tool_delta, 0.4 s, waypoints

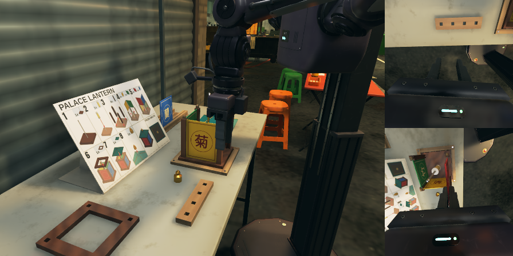R 128 161 900, 0 100 0, 93 0 -36, 2. L 79 264 576, 0 100 0, 46 0 89, 34. Base. Camera 1295, 1 37 93, 100 -2 0

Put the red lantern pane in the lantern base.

R503499531500500500498 L500500500 B500500500
